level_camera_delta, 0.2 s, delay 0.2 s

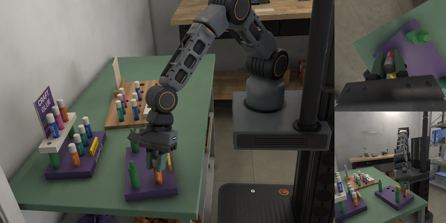R -90 585 730, -17 92 -36, -90 0 44, 20. Base. Camera 678, -5 49 87, 100 10 0

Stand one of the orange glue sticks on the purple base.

R500510500500500500496 B500500500
